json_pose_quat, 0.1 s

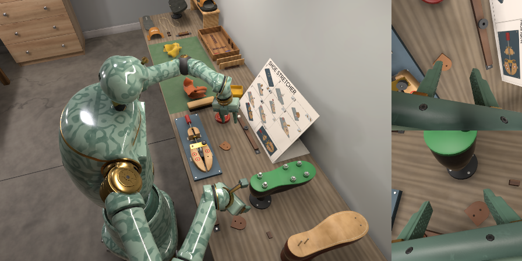R 474 -246 120, 50 29 -82, 50 -87 0, 84. L 531 129 144, 19 -4 -98, 88 -43 19, 46. Base. Camera 292 -664 1015, 7 66 -75, 99 -15 -4
{"right": {"position": [0.474, -0.246, 0.120], "rotation": [0.078, -0.920, -0.246, -0.293], "gripper": 0.084}, "left": {"position": [0.531, 0.129, 0.144], "rotation": [0.070, 0.844, 0.527, 0.071], "gripper": 0.046}, "base": [0.000, 0.000, 0.000]}

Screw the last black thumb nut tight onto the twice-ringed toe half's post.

{"left": {"position": [0.569, 0.144, 0.124], "rotation": [0.061, 0.742, 0.666, 0.046]}}
